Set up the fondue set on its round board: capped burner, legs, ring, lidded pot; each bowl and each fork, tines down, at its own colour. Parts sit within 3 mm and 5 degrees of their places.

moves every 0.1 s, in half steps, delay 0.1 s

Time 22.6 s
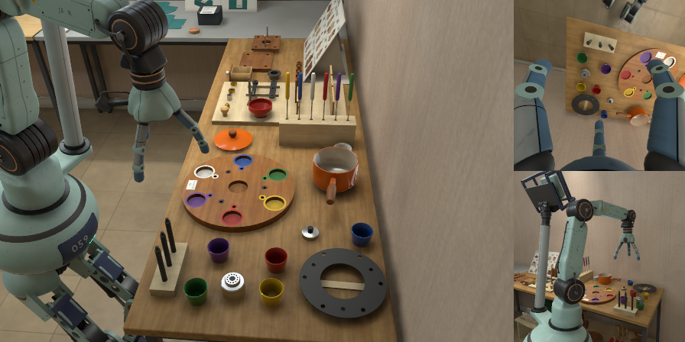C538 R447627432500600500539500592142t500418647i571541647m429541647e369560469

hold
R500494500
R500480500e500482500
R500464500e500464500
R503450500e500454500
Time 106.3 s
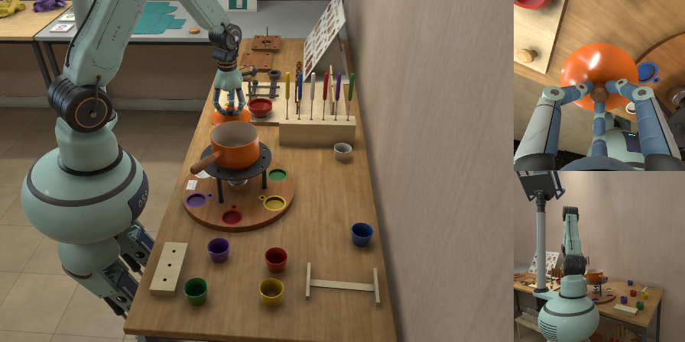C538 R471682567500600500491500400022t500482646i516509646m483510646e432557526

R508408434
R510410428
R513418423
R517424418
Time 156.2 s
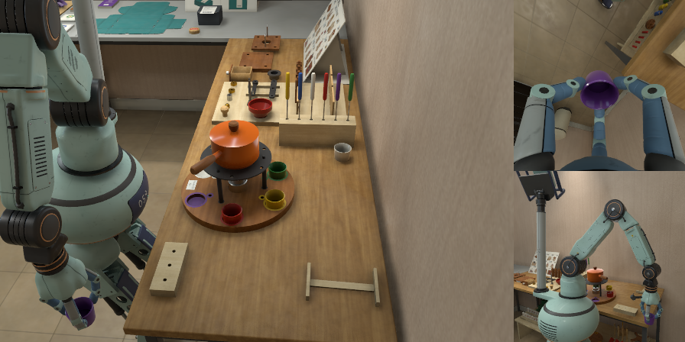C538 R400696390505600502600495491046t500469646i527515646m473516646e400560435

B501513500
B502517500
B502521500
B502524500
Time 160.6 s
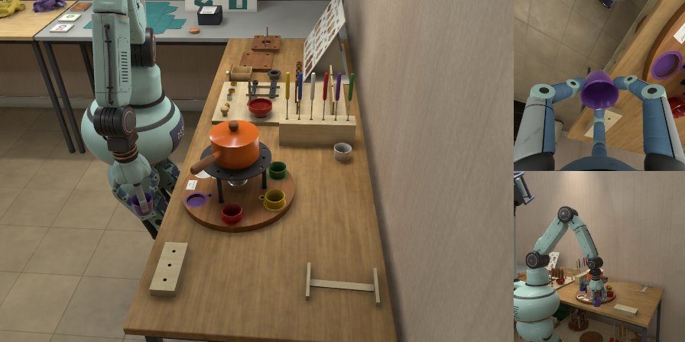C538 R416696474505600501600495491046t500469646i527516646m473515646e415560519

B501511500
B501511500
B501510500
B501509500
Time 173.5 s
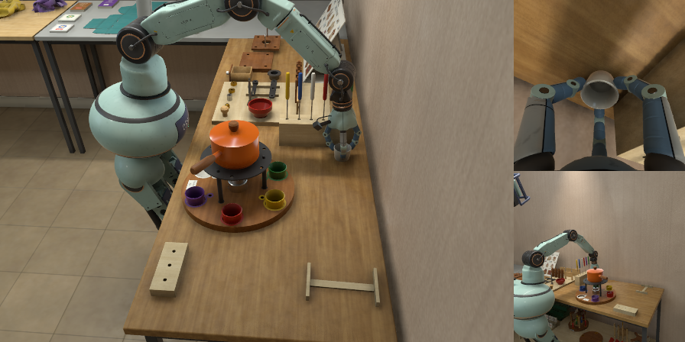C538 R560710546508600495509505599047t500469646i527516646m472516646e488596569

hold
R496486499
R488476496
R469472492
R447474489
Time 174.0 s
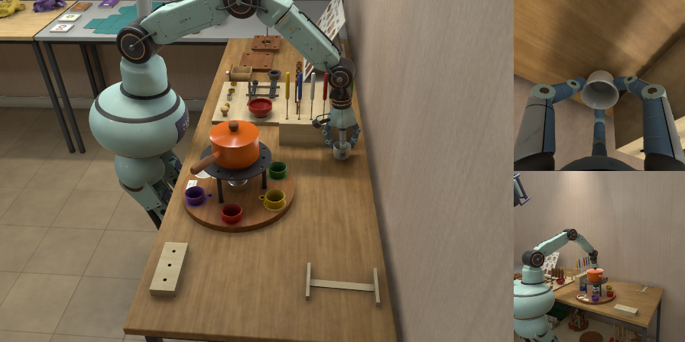C538 R559707546508600495509505599047t500469646i527516646m473516646e487593569

R424474485
R412476486
R405476489
R404476493
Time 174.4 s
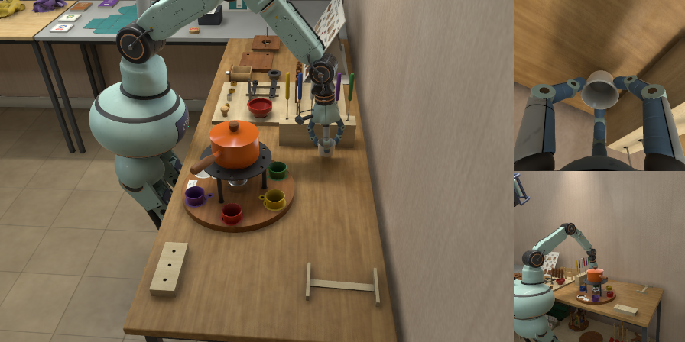C538 R541701543509599495509505599047t500469646i527516646m473516646e476576567

R405472496
R408468498
R421462497
R438460497
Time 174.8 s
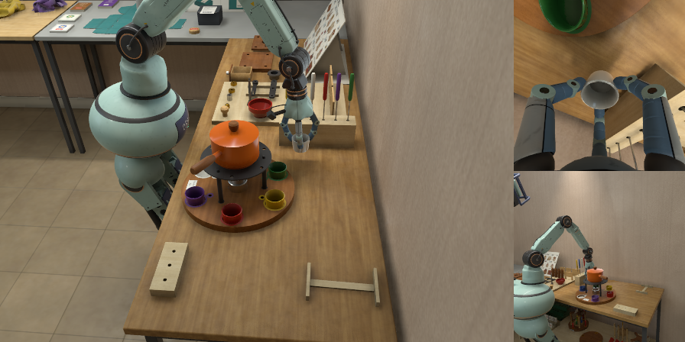C538 R523696542509599495509505599047t500469646i527516646m473516646e467566568

R458468497
R477478498
R491488499
hold
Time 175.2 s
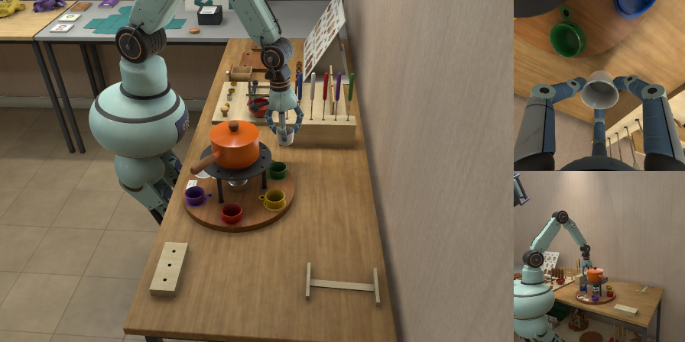C538 R513689541509599495509505599047t500469646i527516646m473516646e459559569

R500500500
hold
B499500500
B492503500
B479509500
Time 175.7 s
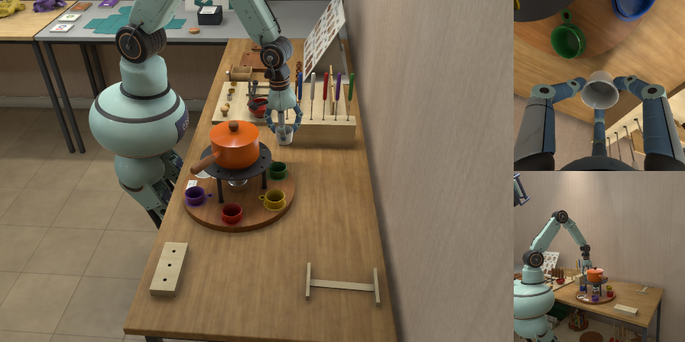C538 R512689542508600495509504599047t500469646i527516646m473516646e457559570

B465515500
B454519500
B448521500
B448521499
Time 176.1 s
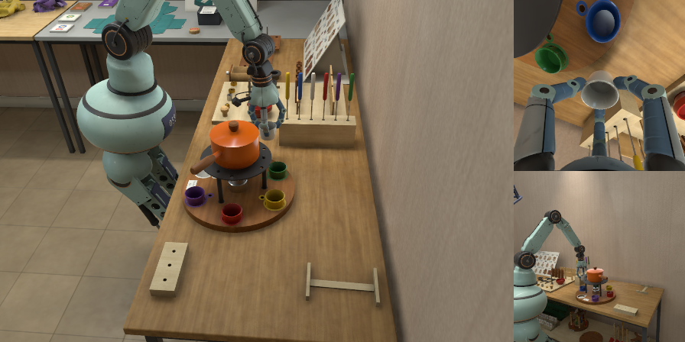C538 R497689550508600495509505599047t500469646i527516646m473516646e446559576

B453520499
B462516500
B475510500
Rt500516494m519487492 B489504500
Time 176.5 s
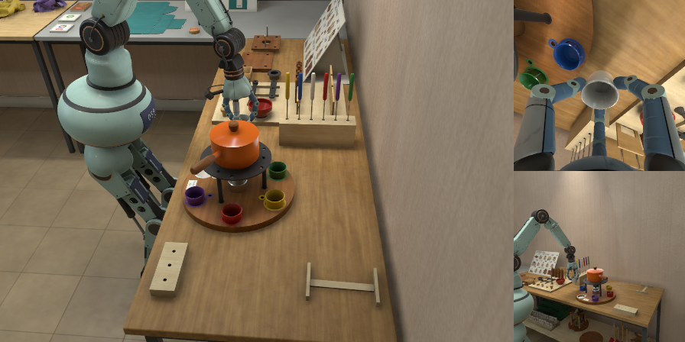C538 R478688560508599494509505599047t500469646i527516646m473516646e426559586

hold
hold
hold
hold
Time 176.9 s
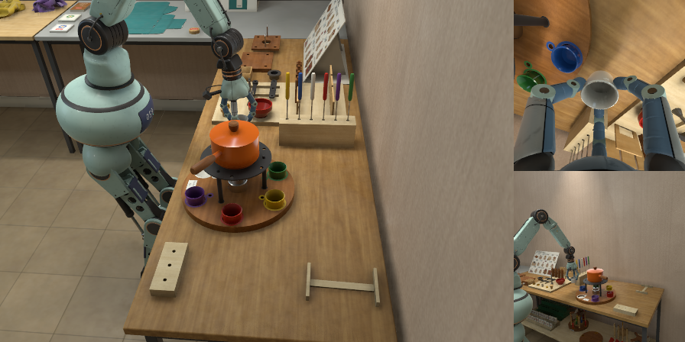C538 R478689559508600495509505599047t500469646i527516646m472515646e423559587

hold
hold
hold
R486504492
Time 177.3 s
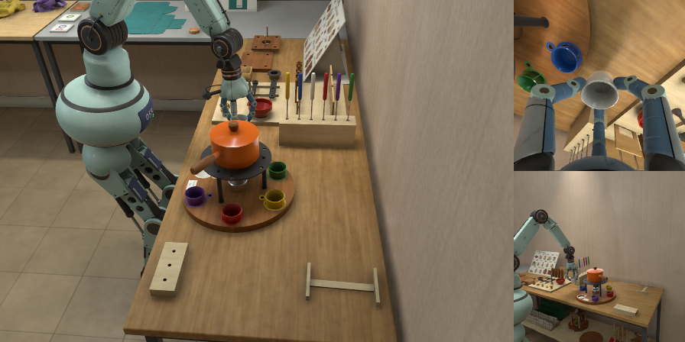C538 R477688559508600495509505599047t500469646i527516646m472515646e423559587

R470506483i481488492m520489492
R448508470
R430508460
R421510449
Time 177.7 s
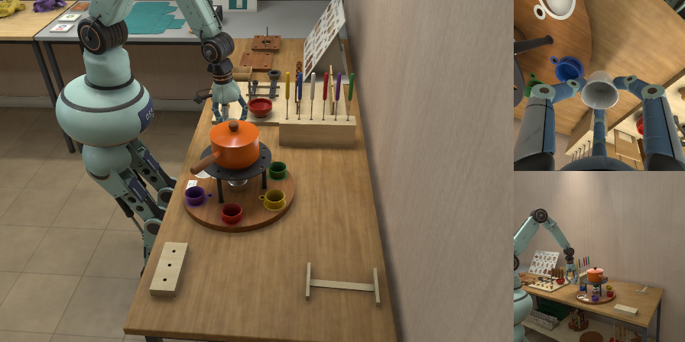C538 R469690555508600495509504599047t500469646i527516646m472516646e421558585

R421514441
R428520432
R440526425
R459534424
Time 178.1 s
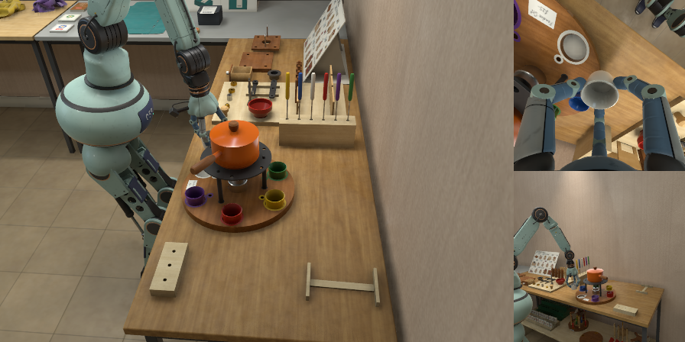C538 R453694541508600495509504599047t500469646i527516646m472516646e416557578

R478540428499498502500
R494534444
R502526462
R503512482
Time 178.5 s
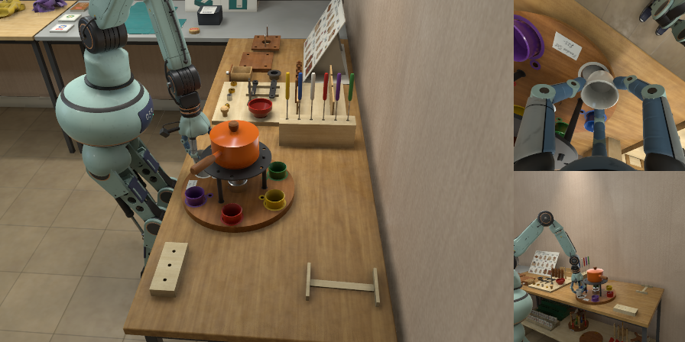C538 R449701528508600495508504600047t500469646i527516646m472516646e417563567

R501504496
hold
hold
hold
hold
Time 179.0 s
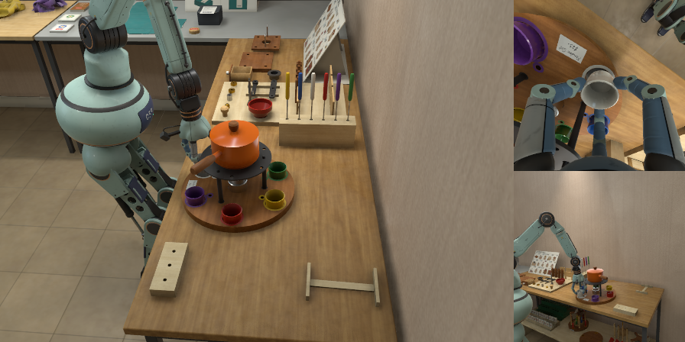C538 R449702526508600495509505600047t500469646i527516646m472516646e417565565

R502498501
hold
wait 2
R503508495
R505516489503502500500
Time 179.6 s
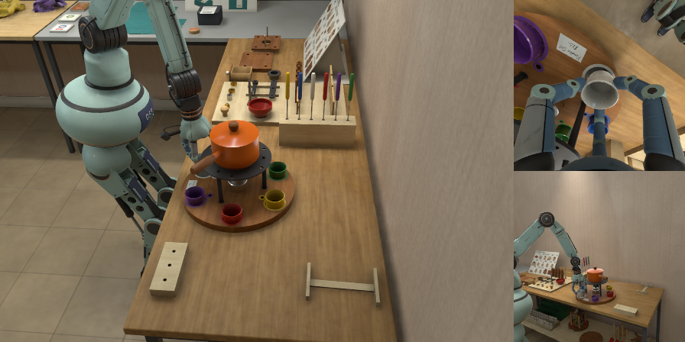C538 R449702526508600495509505600047t500469646i527516646m472516646e417565565

R504518491
R501518498500500500500
R502516501
R500514500
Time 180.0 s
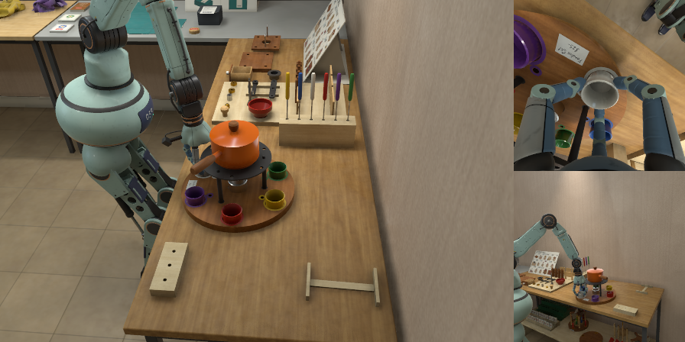C538 R450707525508600496509504600047t500469646i527516646m472516646e420569562

R500510500
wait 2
Rt500508498i490494497m510493497
Rt500501500i499500500m501500500
Rt500498500i502501500m498501500
Rt500496500i503502500m497502500
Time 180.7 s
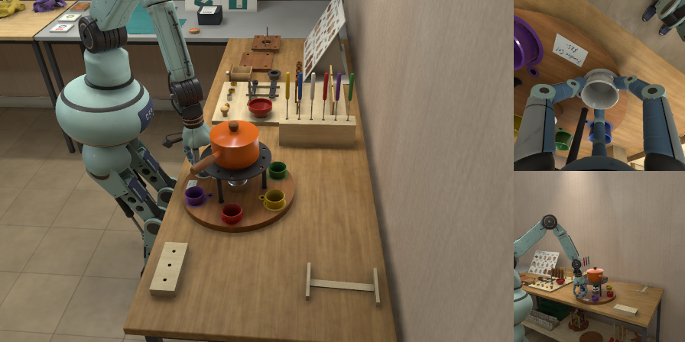C538 R450707525508600495509504600048t500469646i528516646m472516647e420569562

Rt500494500i505503500m495503500
Rt500494500
Rm498501500
hold
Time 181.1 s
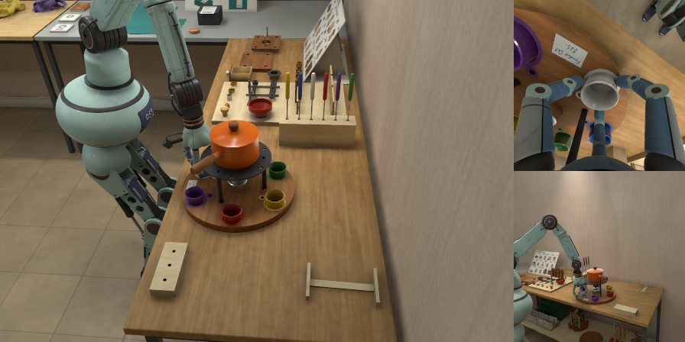C538 R450708525508600496509504600059t500463646i532519646m467519647e420569562

R500498500t500496500i504502500m497502500
R497494500
R496484502m497502500
R494472505
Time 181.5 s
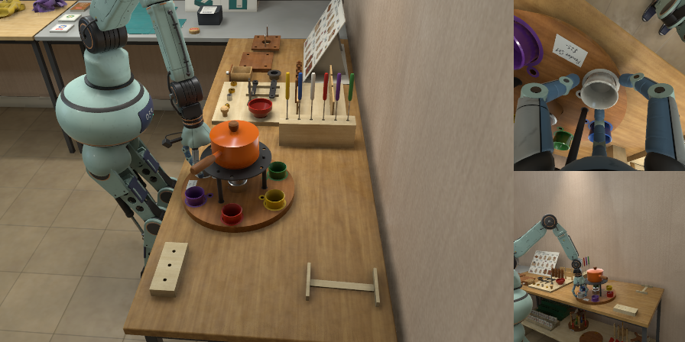C538 R450707525508600495509504600067t500458646i536521646m464521647e420569562

R489460512500502500500t500512500i490494500m510494500
R484454518500506500500t500512500
R493452527503516500500t500512500i490494500m510494500
R514454535503526500500t500511500i490494500m511494500
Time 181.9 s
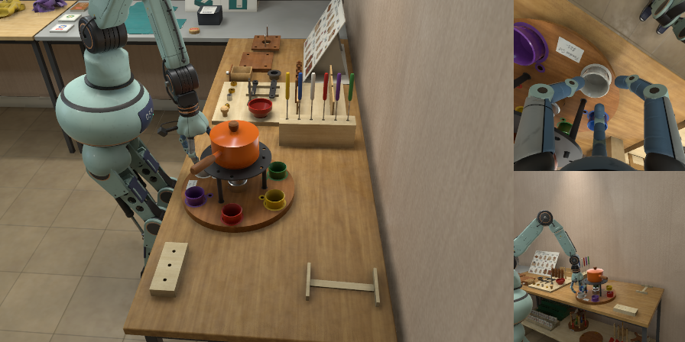C538 R447698528508600495513504599049t500468646i528516646m472516647e416563567

R531458539503534500500t500502499i497498499m503498499
R540458541503536500500t500507497i490494496m510494496
R543460540504536498500t500501500i499500500m502499500
R545460540504538498500t500507499i493496498m508495498
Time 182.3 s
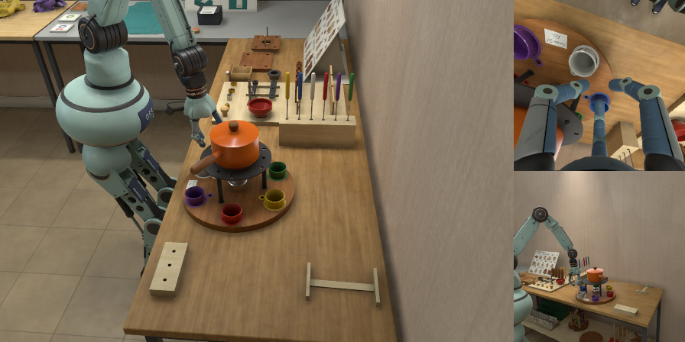C538 R454689536508600495537502593030t500476645i520511644m481511645e414557576

R545460540504538498500t500510497i488493495m513493494
R548462539504538498500t500499501i500500501m500500501
R549462538502538497500t500502500i496498499m504498499
R548462537502538497500t500495503i506504504m492504504
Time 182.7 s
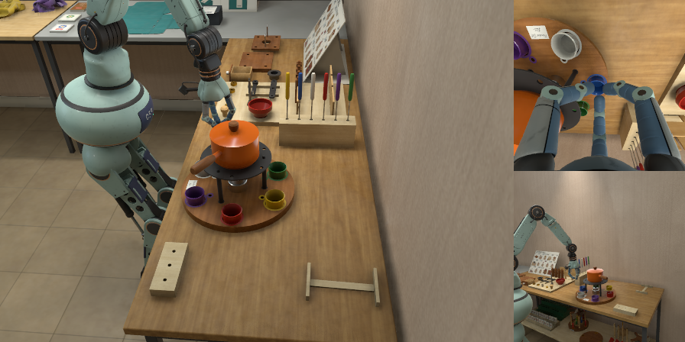C538 R464680545508600495562499579017t500481645i514508644m487507644e413553583

R548462537504538498500
R549462538504538498500
R550462536504536498500
R552462534504536498500
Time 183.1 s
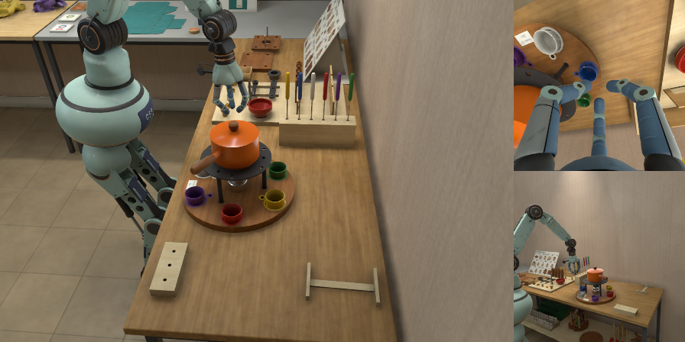C538 R475672553508600494581497558026t500478647i518511646m482510646e413552589

R551462532502538497500
R552462530502538497500
R552462530504538498500
R553462528504538498500
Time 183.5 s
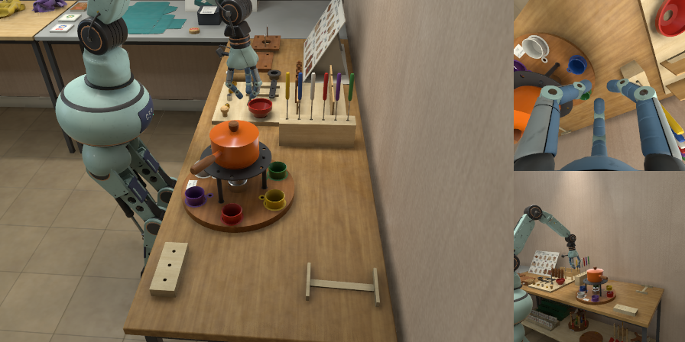C538 R486663560508599494594495533027t500478647i518511646m481510646e415552592

R553462528502536497500
R553462528502536497500
R553462526502536497500
R553460526502538497500
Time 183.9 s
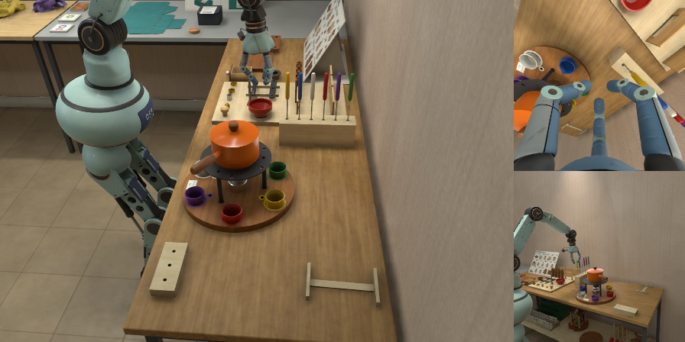C538 R500654567508599493600493502027t500478647i518511646m481510646e420555595

R552462527502538497500
R552462530502536497500
R551462532504536498500
R548464532502536497500
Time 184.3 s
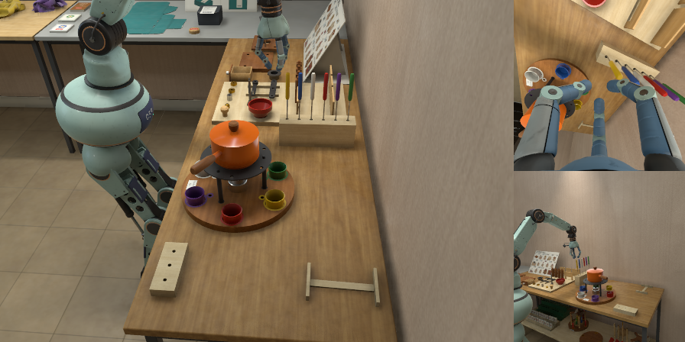C538 R510646572507599492597491477027t500478647i518511646m481510646e424557597

R540472526502530497500
R529482521502522497500
R516492512501512498500
R507498505
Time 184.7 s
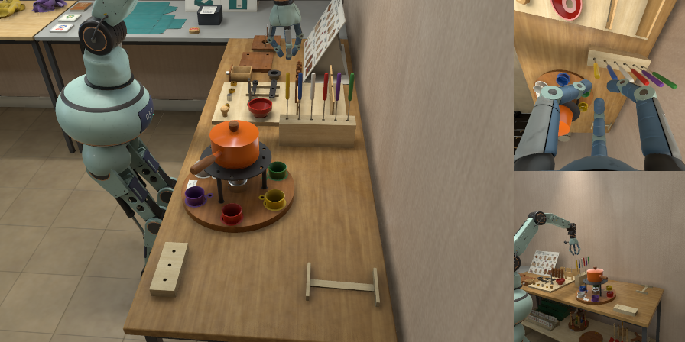C538 R517641577508599492590490458027t500478647i518511646m481510646e429561598

hold
hold
B501499500
B508496500
B521490500
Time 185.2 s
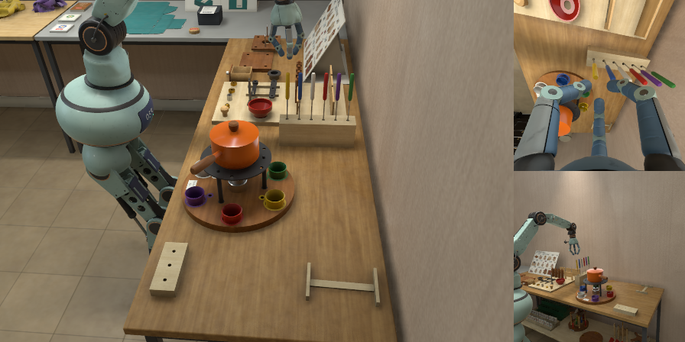C538 R518641578508599492590490457027t500478647i518511646m481510646e430561598

B535484501
B545479501
B550477501
B549477501
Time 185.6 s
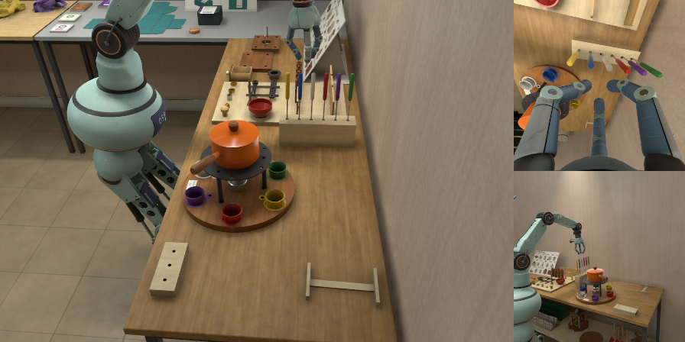C538 R534641569508599492590490458027t500478647i518511646m481510646e442561591

R499500502500502500500 B542480501
R497498500 B531485501
B516492500
hold
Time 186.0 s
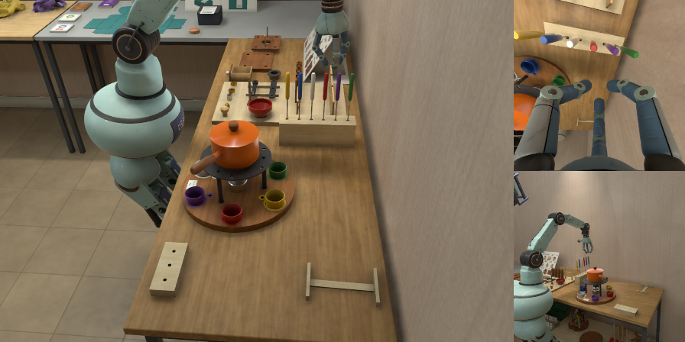C538 R550641559507599493590490457027t500478647i518511646m481510646e460561581

hold
hold
hold
hold
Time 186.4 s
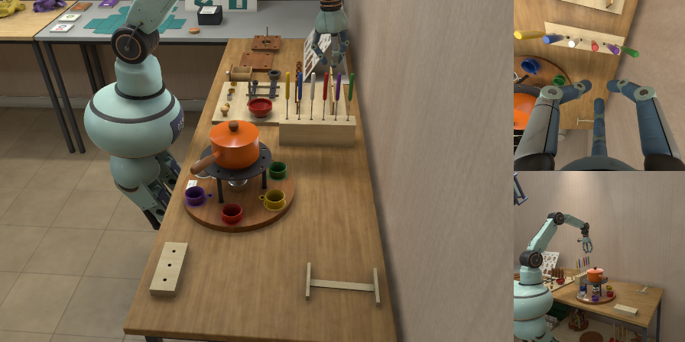C538 R549641560508599492590490457027t500478647i518511646m481510646e461561580

hold
R499500502
hold
hold
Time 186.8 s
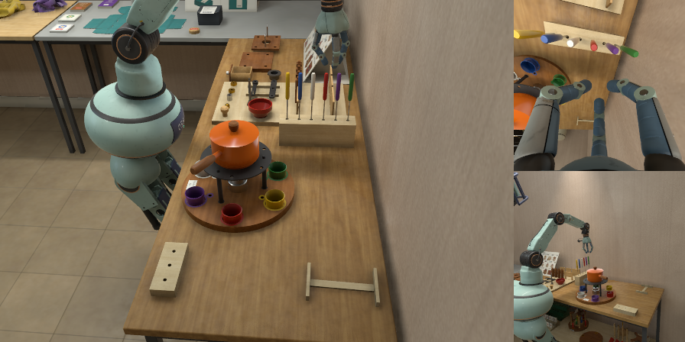C538 R549641560508599492590490457027t500478647i518511646m481510646e461561580

R507500505500506500500
R515500510501514498500
R528500523501522498500
R537500534501530498500
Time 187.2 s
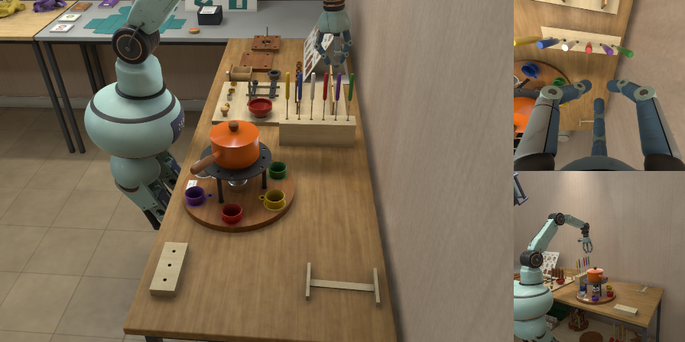C538 R552641561508599492586489451027t500478647i518511646m481510646e462562580

R545504540502534497500
R548508539502534497500
R548518532502532497500
R541526522502530497500
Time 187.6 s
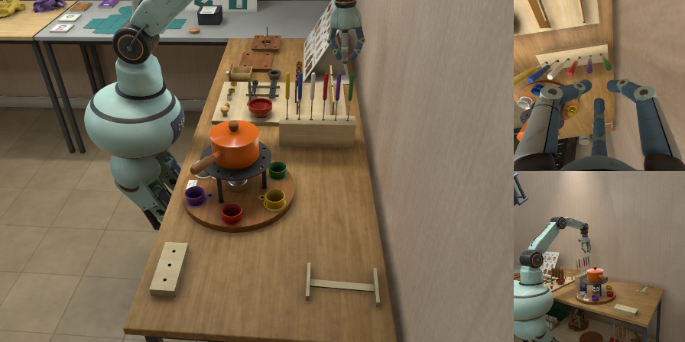C538 R562642570507599492571489431027t500478647i518511646m481510646e470570583

R528526513502522497500
R515520506501514498500
R506512502501508498500
hold
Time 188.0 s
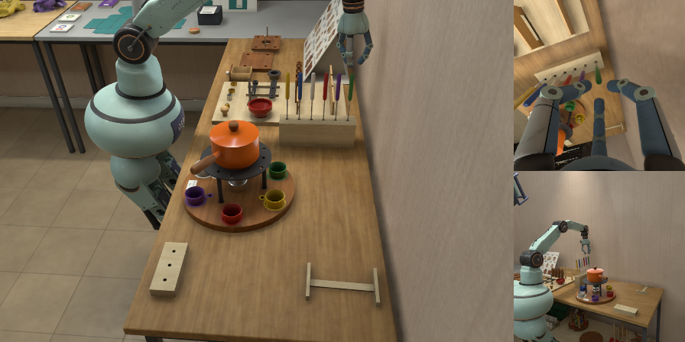C538 R567647572507599492560489421027t500478647i518511646m481510646e476577584

hold
hold
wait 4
R500524497499500502500
R500546493
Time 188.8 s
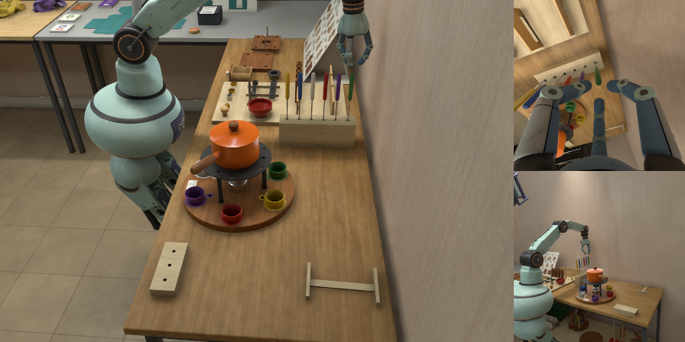C538 R567647572508599492560489420027t500478647i518511646m481510646e476577584

R500552493499500502500
R501544496
R501526498
hold
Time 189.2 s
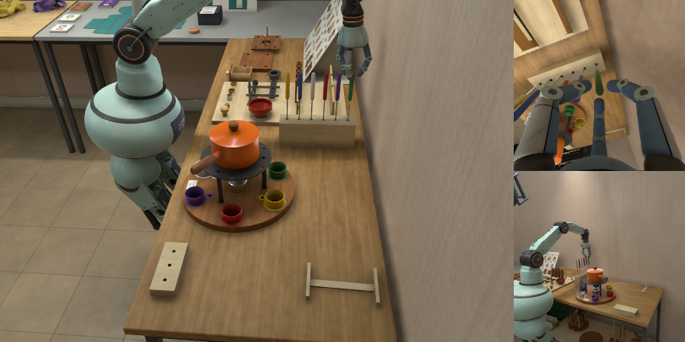C538 R567657571507599491560489421027t500478647i518511646m481510646e478579584

hold
Rt500505500i496497500m504498500
hold
Rt500505500i496497500
